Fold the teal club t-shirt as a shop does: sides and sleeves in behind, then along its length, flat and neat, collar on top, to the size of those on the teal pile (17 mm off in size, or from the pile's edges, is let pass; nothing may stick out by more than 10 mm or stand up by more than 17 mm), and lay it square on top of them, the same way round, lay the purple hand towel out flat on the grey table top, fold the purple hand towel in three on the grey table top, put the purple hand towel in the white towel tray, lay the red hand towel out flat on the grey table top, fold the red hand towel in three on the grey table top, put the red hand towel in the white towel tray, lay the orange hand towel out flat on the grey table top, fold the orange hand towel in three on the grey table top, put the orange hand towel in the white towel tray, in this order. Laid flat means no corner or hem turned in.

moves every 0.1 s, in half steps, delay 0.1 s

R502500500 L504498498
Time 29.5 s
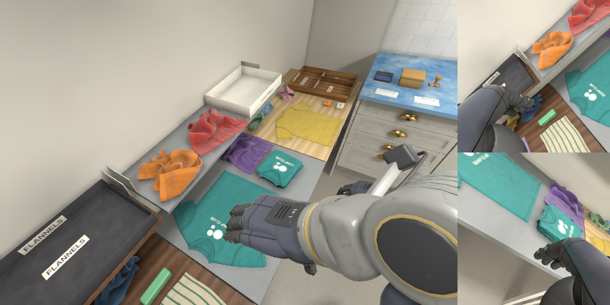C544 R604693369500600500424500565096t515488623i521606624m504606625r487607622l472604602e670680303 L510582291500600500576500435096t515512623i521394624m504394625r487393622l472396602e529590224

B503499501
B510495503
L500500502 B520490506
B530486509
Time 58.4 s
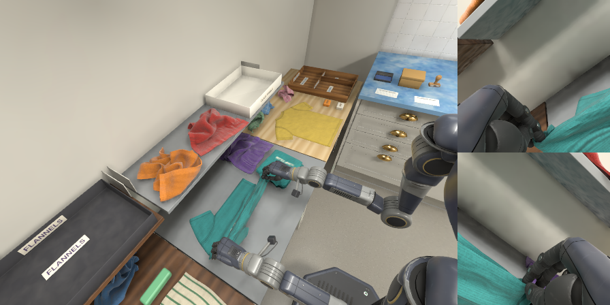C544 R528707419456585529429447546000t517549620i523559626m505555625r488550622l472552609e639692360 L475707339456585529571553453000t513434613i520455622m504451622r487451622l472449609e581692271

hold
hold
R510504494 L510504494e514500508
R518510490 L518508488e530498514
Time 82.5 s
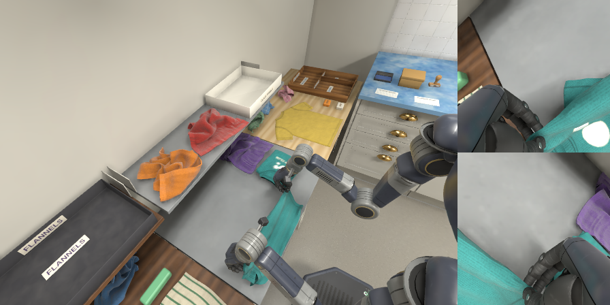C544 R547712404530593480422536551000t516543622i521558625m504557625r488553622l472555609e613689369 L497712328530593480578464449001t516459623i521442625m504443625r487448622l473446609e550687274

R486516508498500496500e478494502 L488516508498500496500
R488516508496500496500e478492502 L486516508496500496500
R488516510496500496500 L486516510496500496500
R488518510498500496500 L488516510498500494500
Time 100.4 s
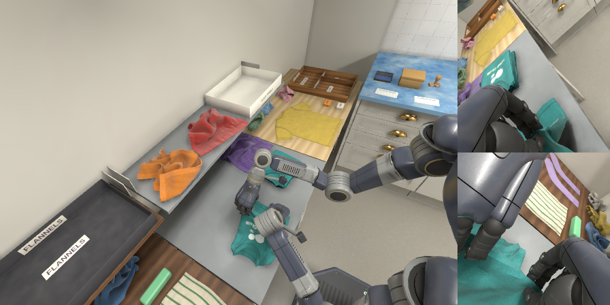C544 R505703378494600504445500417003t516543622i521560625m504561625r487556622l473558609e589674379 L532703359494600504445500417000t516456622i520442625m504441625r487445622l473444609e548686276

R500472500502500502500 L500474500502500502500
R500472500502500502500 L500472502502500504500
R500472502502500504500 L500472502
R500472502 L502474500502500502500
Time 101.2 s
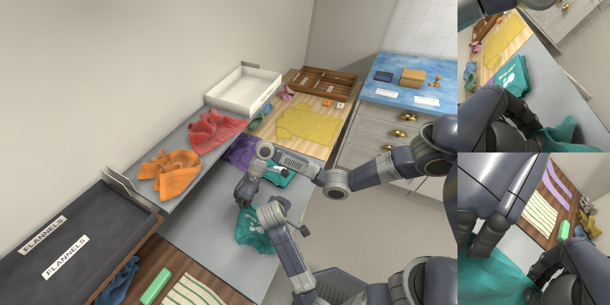C544 R503690379489599507445500417003t516543622i521560625m504561625r487556622l473558609e586672379 L531691360490599507445500417000t516456622i520442625m504441625r487445622l473444609e542684279

R500472500502500502500 L500472502502500504500
R500472502502500502500 L500474500502500504500
R502472502502500502500 L500474500
R502472502502500504500 L502472502502500502500
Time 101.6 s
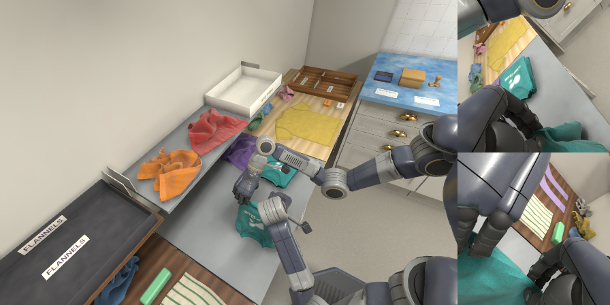C544 R503684379488599508445500417003t516543622i521560625m504561625r487556622l473558609e585670380 L531685361488599508445500417000t516456622i520442625m504441625r487445622l473444609e539682280

R500472502 L502472502
R500472502502500502500 L502472502502500504500
R502474500502500502500 L500474502
R502484500 L500484500
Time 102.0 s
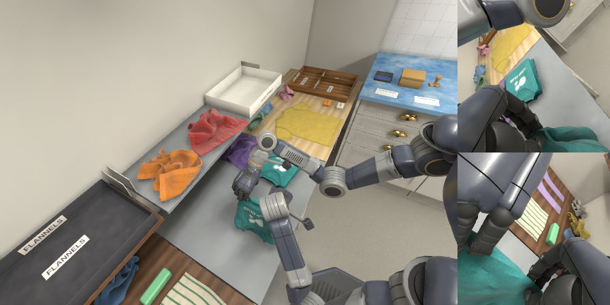C544 R503679380486599510445500417003t516543622i521560625m504561625r487556622l473558609e583669381 L530680361486599509445500417000t516456622i520442625m504441625r487445622l473444609e536679282

hold
hold
hold
hold
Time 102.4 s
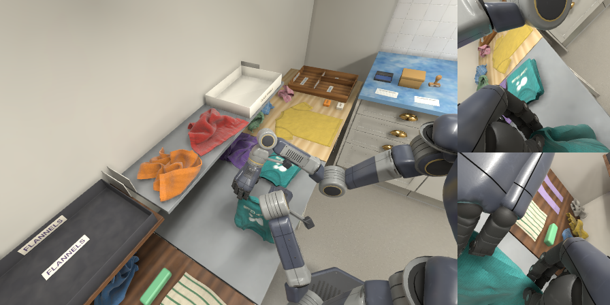C544 R503679380486599509445500417003t516543622i521560625m504561625r487556622l473558609e583668381 L530679361486599509445500417000t516456622i520442625m504441625r487445622l473444609e535679283

hold
hold
hold
hold
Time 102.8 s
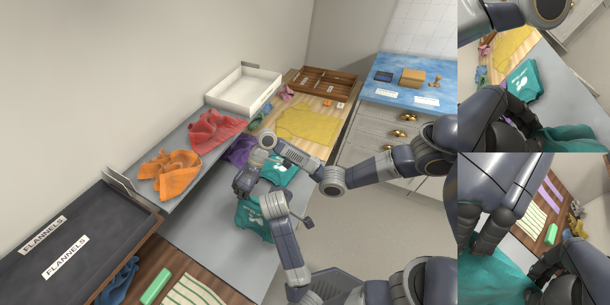C544 R503679380486599509445500417003t516543622i521560625m504561625r487556622l473558609e583668381 L530679361486599509445500417000t516456622i520442625m504441625r487445622l473444609e535679283

hold
hold
hold
hold
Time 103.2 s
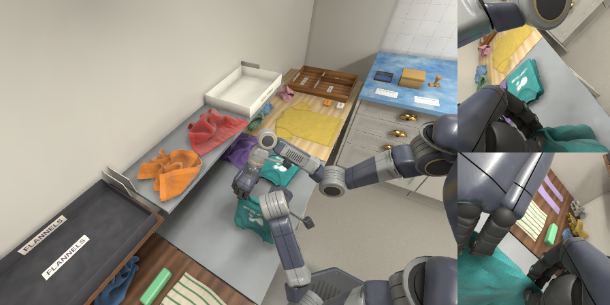C544 R503679380486599509445500417003t516543622i521560625m504561625r487556622l473558609e583668381 L530679361486599509445500417000t516456622i520442625m504441625r487445622l473444609e535679283

hold
hold
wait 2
B501498500
B503490500
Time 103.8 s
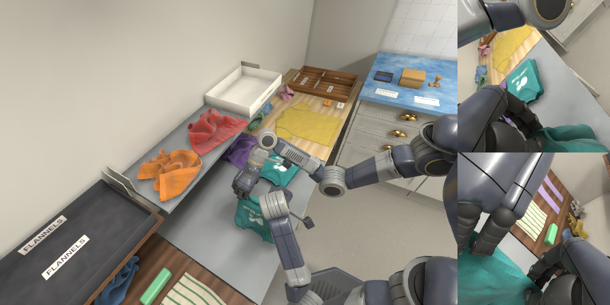C544 R503679380486599510445500417003t516543622i521560625m504561625r487556622l473558609e583668381 L530679362486599509445500417000t516456622i520442625m504441625r487445622l473444609e535679283

B507478500
B512464500
B516454500
B518447500
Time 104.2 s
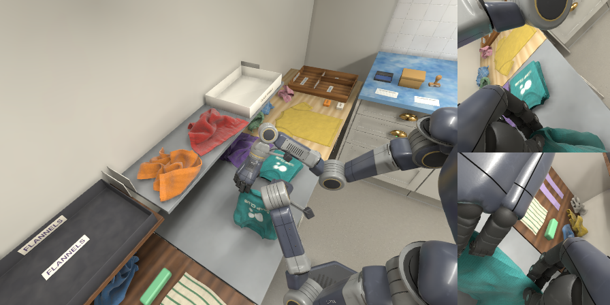C544 R506679394486599510445501417003t516543622i521560625m504561625r487556622l473558609e587668396 L534679376486599509445500417000t516456622i520442625m504441625r487446622l473444609e539679298

B519445499
B518447500
B516454500
L502498492502500500500 B513463500
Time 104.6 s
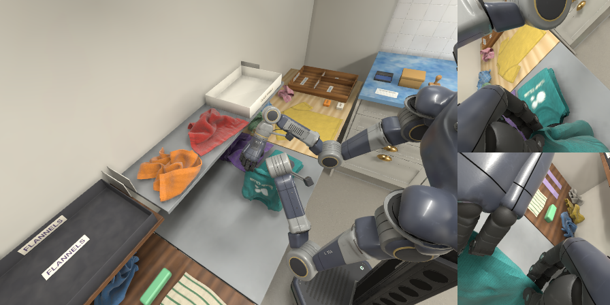C544 R513679419486599509445500417003t516543622i521560625m504561625r487556622l473558609e593668419 L541679401486599509445499417000t516456622i520442625m504441625r487446622l473444609e545679321

L500498492 B509475500
B504489500
hold
hold
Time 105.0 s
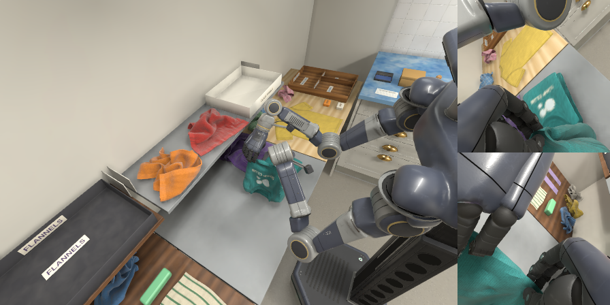C544 R515679426486599509445500417003t516543622i521560625m504561625r487556622l473558609e595668426 L542679408486599509445500417000t516456622i520442625m504441625r487446622l473444609e547679328

hold
hold
hold
hold
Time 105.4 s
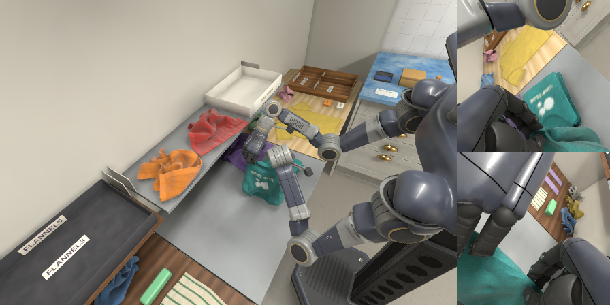C544 R514679425486599509445500417003t516543622i521560625m504561625r487556622l473558609e594668426 L542679407486599510445500417000t516456622i520442625m504441625r487446622l473444609e547679328

hold
hold
L502498496
hold
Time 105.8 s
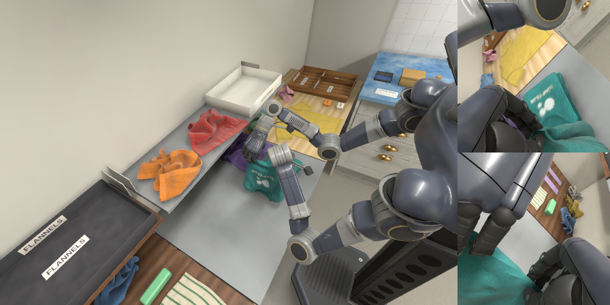C544 R514679425486599510445500417003t516543622i521560625m504561625r487556622l473558609e595668426 L542679407486599510445500417000t516456622i520442625m504441625r487446622l473444609e547679328

hold
R500502506500502502500 L498502504500502502500
R496504510502506502500 L492504506502506502500
R496506512502506504500 L490506506502506504500
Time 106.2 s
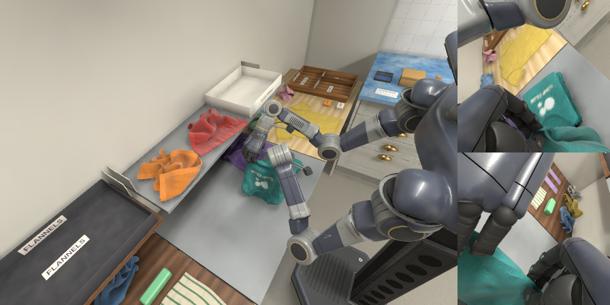C544 R514680426485598510443500418003t516543622i521560625m504561625r487556622l473558609e595669426 L541680408485598510443500418000t516456622i520442625m504441625r487446622l473444609e547679328

R496506512502506504500 L490506506502506504500
R496506512502506504500 L492504506504506504500
R496504512504506504500 L490504506504506502500
R496506512504506504500 L490506506502506502500
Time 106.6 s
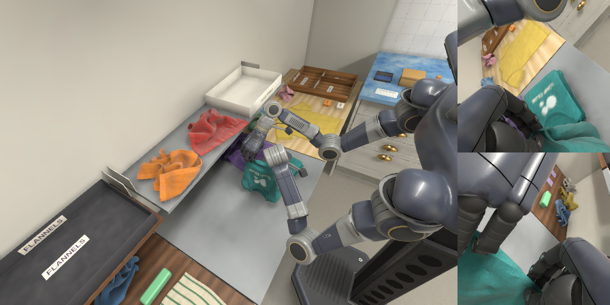C544 R512681429483598513439500420003t516543622i521560625m504561625r487556622l473558609e596670426 L538681409484598513439500421000t516456622i520442625m504441625r487446622l473444609e546679328

R494506512502506504500 L490506506502506504500
R494506512502506502500 L492506506502506504500
R496504510502506502500 L492504504502506504500
R498502506502504502500 L496502502502504502500
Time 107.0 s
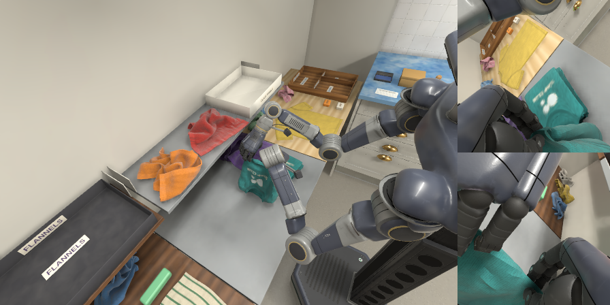C544 R510683432482597515436500423003t516543622i521560625m504561625r487556622l473558609e596670426 L536683411482597515436500423000t516456622i520442625m504441625r487446622l473444609e545678328

hold
hold
hold
hold
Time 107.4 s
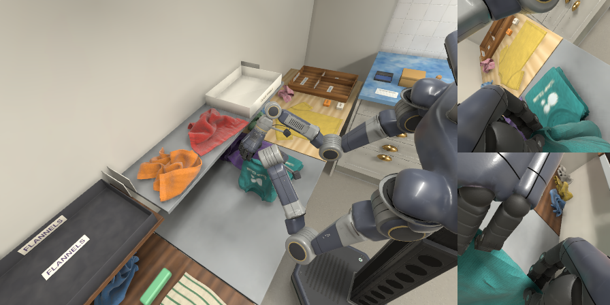C544 R510683432482597516435500424003t516543622i521560625m504561625r487556622l473558609e597670426 L535683411482597516435500424000t516456622i520442625m504441625r487446622l473444609e545678328

hold
L504498500
hold
hold
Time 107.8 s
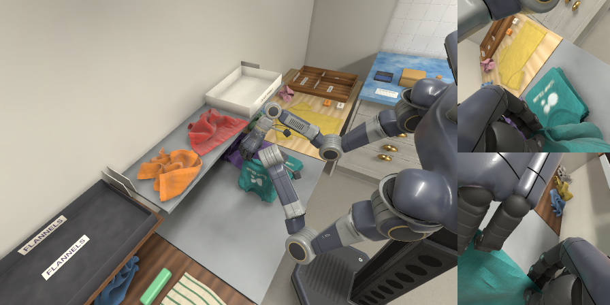C544 R510683432482597516435500424003t516543622i521560625m504561625r487556622l473558609e597670426 L536683411482597516435500424000t516456622i520442625m504441625r487446622l473444609e545678328

hold
hold
hold
hold
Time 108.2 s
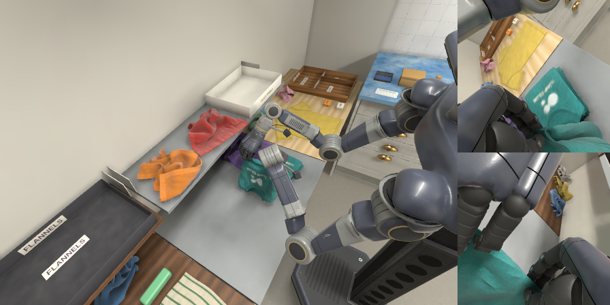C544 R510683432482597516435500424003t516543622i521560625m504561625r487556622l473558609e597670426 L536683411482597516435500424000t516456622i520442625m504441625r487446622l473444609e545678328

hold
R504504502 L504504500
R506512504 L506512504
R508514506 L508514506
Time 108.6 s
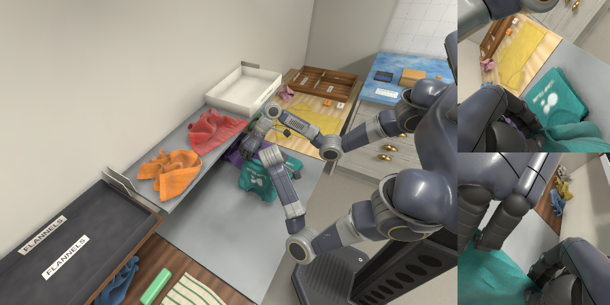C544 R511685433482597516435500424003t516543622i521560625m504561625r487556622l473558609e597671426 L536685411482597516435500424000t516456622i520442625m504441625r487446622l473444609e546679328

R510512506 L510512506
R510508508 L510510508
R510506510 L510506510
R512504512498500502500 L512504510498500502500
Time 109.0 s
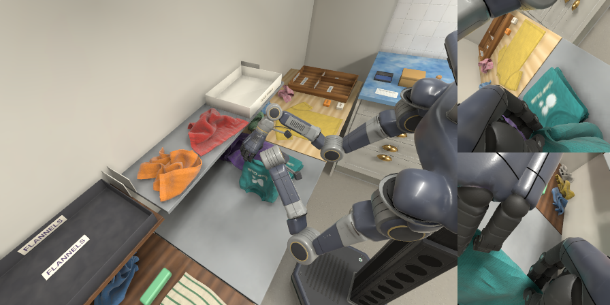C544 R512687435482597516435500424003t516543622i521560625m504561625r487556622l473558609e599672427 L538687413482597516435500424000t516456622i520442625m504441625r487446622l473444609e547679328

R516502512 L514502512
R518502514498500502500 L516500516498500502500
R518500518498500502500 L518500518498500502500
R518500520496500502500 L520500520498500504500
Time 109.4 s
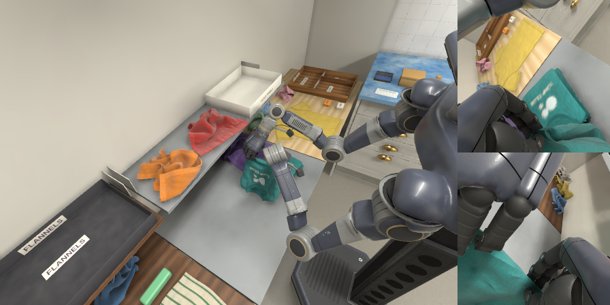C544 R516687439480597514435497424003t516543622i521560625m504561625r487556622l473558609e601674428 L541687417480597514435497424000t516456622i520442625m504441625r487446622l473444609e547679331

R520500520496500502500 L520500520498500504500
R522500522498500502500 L522500522498500502500
R522500522498500504500 L522500522498500502500
R520500520 L522500520498500502500
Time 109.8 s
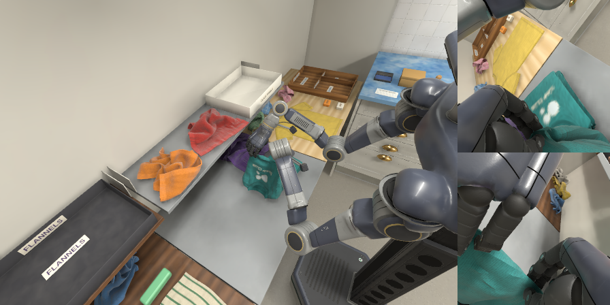C544 R520688444478597511435494424003t516543622i521560625m504561625r487556622l473558609e604675429 L545687422478597512435494424000t516456622i520442625m504441625r487446622l473444609e546677335

R520500520498500502500 L520500520498500502500
R520500520496500502500 L520502518496500502500
R520502520494500502500 L520502518494500502500
R518504518494500502500 L518504518496500504500
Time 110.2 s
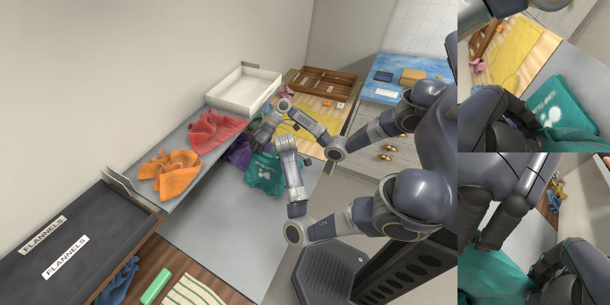C544 R523688448476597509436491424003t516543622i521560625m504561625r487556622l473558609e606676430 L549688426477597509435491424000t516456622i520442625m504441625r487446622l473444609e545675339

R518506518494500502500 L518504518496500504500
R518506518496500502500 L518506518496500502500
R518506518496500502500 L518506518496500502500
R518508518494500502500 L518508518494500502500
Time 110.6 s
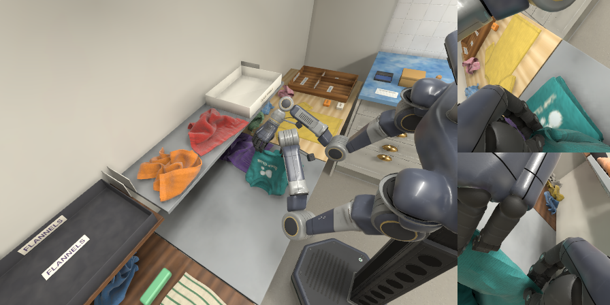C544 R527690452475597504436486425003t516543622i521560625m504561625r487556622l473558609e608677431 L553690431475597505436487425000t516456622i520442625m504441625r487446622l473444609e545674344

R518508518494500502500 L518508518494500502500
R518508516496500502500 L518508518496500502500
R516508516496500502500 L516508516496500502500
R510504508 L510504508
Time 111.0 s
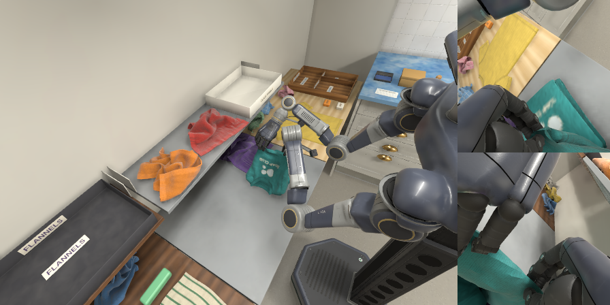C544 R530692456473596501436483425003t515543622i521560625m504561625r487556622l473558609e610678432 L556692434473596501436483425000t516456622i520442625m504442625r487446622l473444609e545671348

R504500502
hold
hold
hold
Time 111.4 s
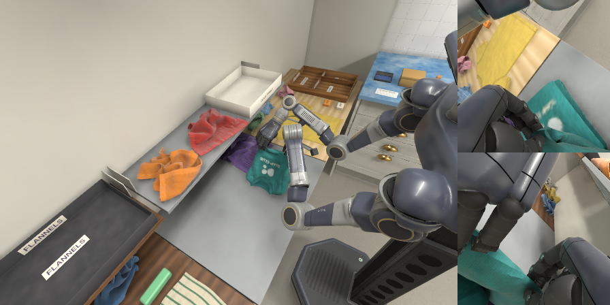C544 R530692456473596501436483425003t516543622i521560625m504561625r487556622l473558609e610678433 L556692435473596501436483425000t516456622i520442625m504442625r487446622l473444609e545671349

hold
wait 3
R508504504498500502500 L506504504498498502500
R514510512494500502500 L514510512494498502500
R518512518494498502500 L518512516494500502500
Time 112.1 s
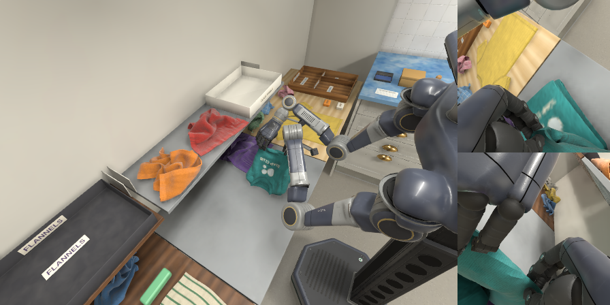C544 R531693457472596499436481425003t515543622i521560625m504561625r487556622l473558609e611678433 L557693436473596499437481425000t516456622i520442625m504442625r487446622l473444609e546671351

R518512518494498502500 L516512516494500502500
R516512516494500502500 L514512516494500504500
R514512514494500502500 L516512516494500504500
R514512514494500504500 L516512514496498502500
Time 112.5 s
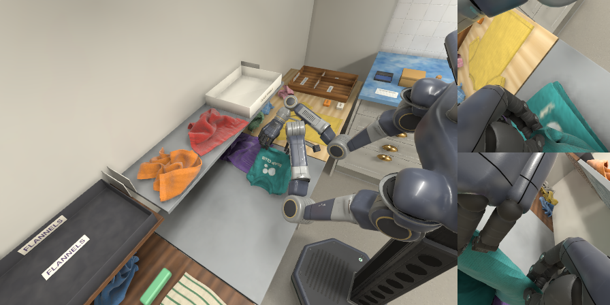C544 R535696461471596494437477426003t515543622i521560625m504561625r487556622l473558609e612678435 L560696440470595494437476426000t517456622i520442625m504442625r487446622l473444609e547668356

R514512514494500502500 L514512512496498502500
R514512512494500502500 L514512512494500502500
R514512514494500502500 L514512514494500502500
R516514514496498502500 L514514514496500502500
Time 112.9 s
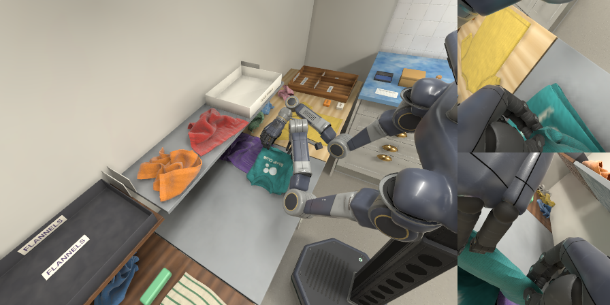C544 R537699465469595490438472427002t515543622i521560625m504561625r487556622l473558609e613678436 L563699443469595490438472427000t517456622i520442625m504442625r487446622l473444609e549666360

R514514512496498502500 L514514514496500502500
R514514512496500502500 L514514512496500502500
R512514512496500502500 L514514510496498502500
R512516510496500500500 L512516510496498500500
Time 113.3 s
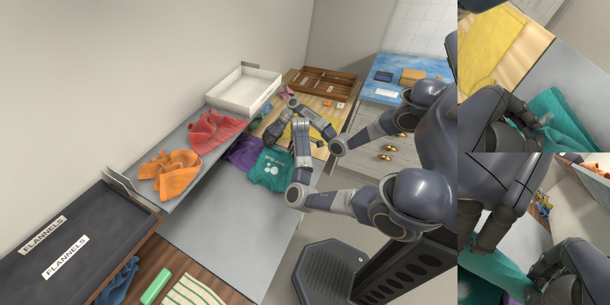C544 R541703468468594486439468428002t515543622i521560625m504561625r487556622l473558609e614678438 L566703447468594486439468428000t517456622i520442625m504442625r487446622l473444609e551665364

R512516512496500500500 L512516512496500500500
R512516512496498500500 L512516512496500500500
R512516510496498502500 L512516512
R512516510496500502500 L512516510498500502500
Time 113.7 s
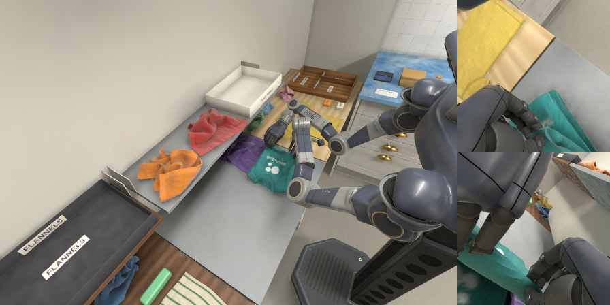C544 R543707471468593482439466428002t515543622i521560625m504561625r487556622l473558609e615677440 L568706449468593482439466429000t517456622i520442625m504442625r487446622l473444609e553663368

R512516510496500500500 L512516510496500502500
R512514510496500500500 L512516510496498502500
R512514510496498500500 L512516510496498500500
R512514510496498502500 L512516510496500500500
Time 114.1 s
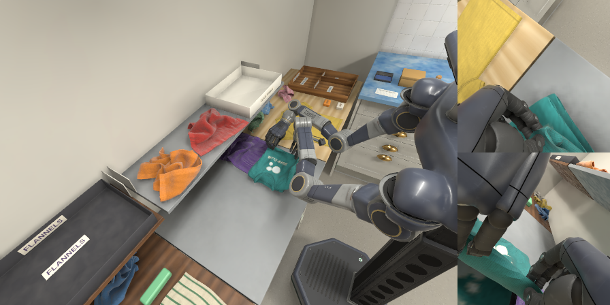C544 R545710474467592479440462430002t515543622i521560625m504561625r487556622l473558609e615676442 L571710452467592479440463429000t517456622i520442625m504442625r487446622l473444609e557661371

R510514510 L510514510
R510514510498500500500 L510512508498498500500
R510512508 L510512506498498500500
R510512506498500500500 L510512508498500500500
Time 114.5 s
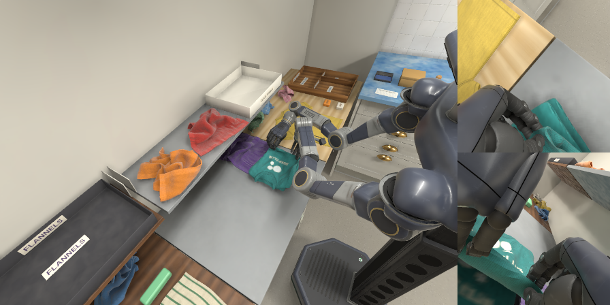C544 R547714476467591477441460430002t515543622i521560625m504561625r487556622l473558609e616674445 L573714455467592477441461430000t517456622i520442625m504442625r487446622l473444609e560659375

R510512508498500500500 L508512508498500500500
R510510508498498500500 L510510508
R508510506498498500500 L510512506498498500500
R508510506498500500500 L508512506
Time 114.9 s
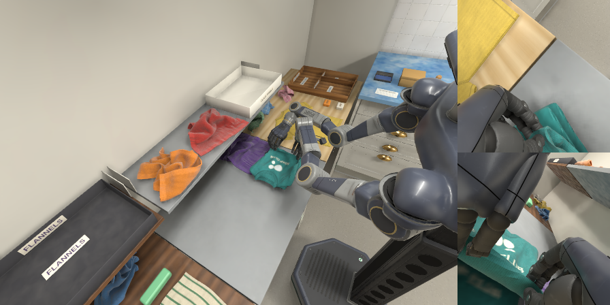C544 R549717479467591474441459430002t515543622i521560625m504561625r487556622l473558609e616673448 L575717457467591475441460430000t517456622i520442625m504442625r487446622l473444609e563657378

R510508508498500500500 L508510506498500500500
R510508506 L508508506498500500500
R508508504498500500500 L508508506
R504504502
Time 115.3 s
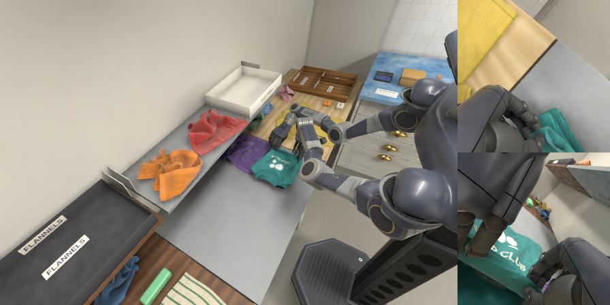C544 R551719481467590473441458431002t515543622i521560625m504561625r487556622l473558609e616671450 L576719459467591473441458431000t517456622i520442625m504442625r487446622l473444609e567655381

R502500498 L502500498500500500500
hold
hold
hold
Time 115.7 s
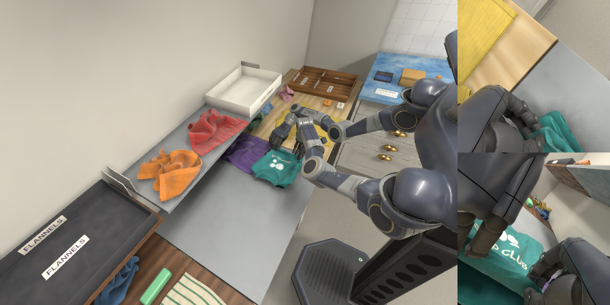C544 R551720481467590472441457431002t515543622i521560625m504561625r487556622l473558609e616670451 L577720459467591473441458431000t517456622i520442625m504442625r487446622l473444609e567654381

hold
hold
L500498496
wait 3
R504498498 L504500500
R506500502 L506502502
R506502504 L508502504
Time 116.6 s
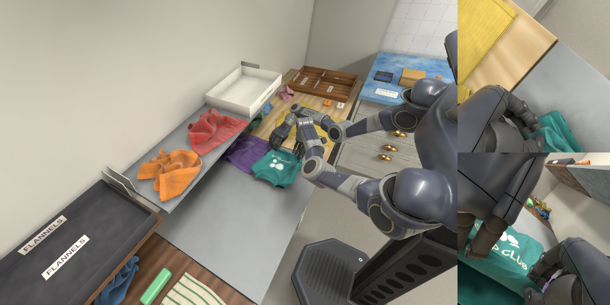C544 R552720481467590472441457431002t515543622i521560625m504561625r487556622l473558609e617670451 L577720460467591473441458431000t517456622i520442625m504442625r487446622l473444609e568654382

R506502504 L506502504
R508502504 L506502504
R508500504 L506502504
R508500504 L506502504
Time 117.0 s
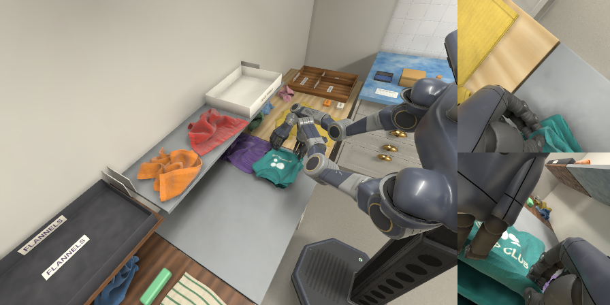C544 R553721483467590472441457431002t515543622i521560625m504561625r487556622l473558609e617669453 L579721462467591473441458431000t517456622i520442625m504442625r487446622l473444609e571652384

R506502504 L506502502
hold
L502498498
hold
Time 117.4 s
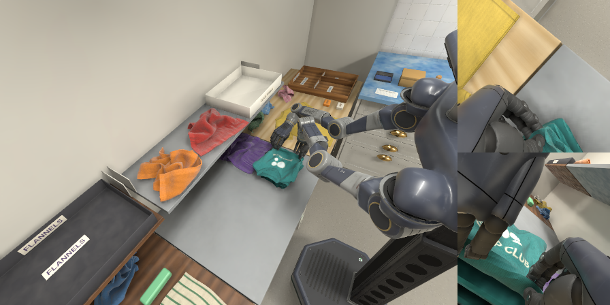C544 R554722484467590472441457431002t515543622i521560625m504561625r487556622l473558609e617668454 L579722463467591473441458431000t517456622i520442625m504442625r487446622l473444609e572651385

hold
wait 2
L500498494
hold
hold
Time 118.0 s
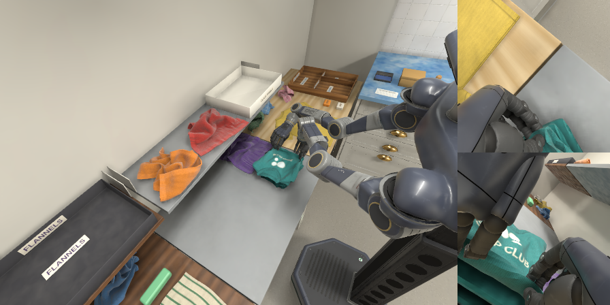C544 R554722484467590472441457431002t515543622i521560625m504561625r487556622l473558609e617668454 L579722462467591473441458431000t517456622i520442625m504442625r487446622l473444609e572651384

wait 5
R502498496
R502500496t501510496i500490497 Lt500493497i500507498m500502499r500499500l500498500
Rt501505498i500493498m500497499r500502500l500501500 L502500496t499503500i501501499m500499500r500495500l500494500
Rt500496501i500498499m500499500r500505500l500505500 Lt499511502i501497500m500496500r500492500l500492500
Rt499489502i500502500m500501500r500507500l500507500 Lt498512502i501496500
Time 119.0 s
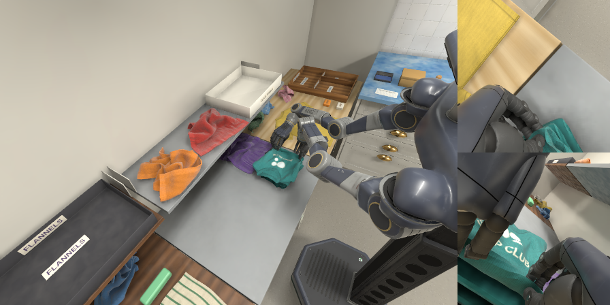C544 R554722484467590472441457431003t516543622i521560625m504561625r487557622l473559609e617668454 L579722462467591473441458431002t516458622i521442625m504441625r487443622l473440609e572651384

Rt499489502 L500498496t499511502i500496501m500497501l500496500
Rt500491502 Lt500505501
Rt500494501i500503500m500503500r500503500l500503500 Lt500503500i500497500m500498500r500497500l500497500
Rt500497500
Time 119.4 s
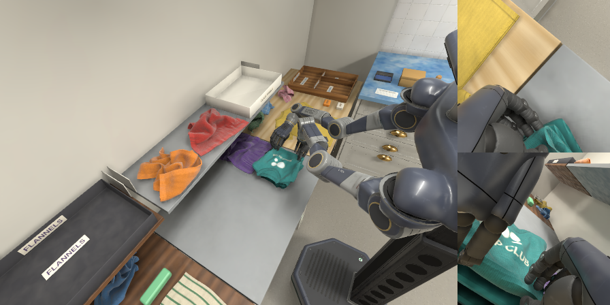C544 R554722484467590472441457431016t515531624i521562625m504562625r487563622l473565609e617668454 L579722462467591473441458431018t515470624i521437626m504437626r487437622l472435609e572651384

Rt500497500i500504500m500504500r500504500l500503500 Lt500503500i500496500m500496500r500496500l500496500
R502498496502498498500l500503500
Rt500496500i500504500m500504500r500504500l500504500 Lt500504500i500496500m500495500r500496500l500496500
Ri500503500 Lm500497500
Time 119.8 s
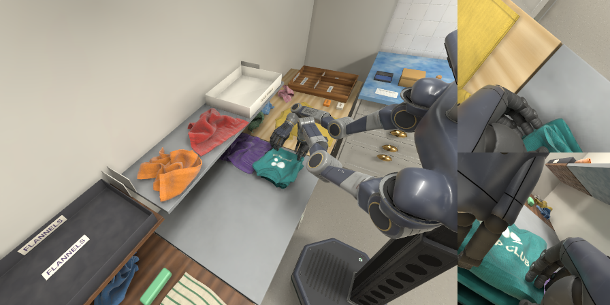C544 R554722484468591473441458430024t515527624i521566625m504566625r487567622l473569609e617668454 L579722462467591473441458431024t515472624i521433625m504433625r487433622l472431609e572651384

Rt500497500i500503500m500503500r500503500l500503500 L500498496502500498500t500504500i500497500m500497500r500496500l500497500
R502496498t500497500i500503500m500503500r500503500l500503500 L502496496t500504500i500497500m500497500r500497500l500497500
R502496498502502498500t500497500i500503500m500504500r500504500l500504500 Lt500504500i500497500m500497500r500497500l500497500
R502492498504502498500 L502494496502500498500
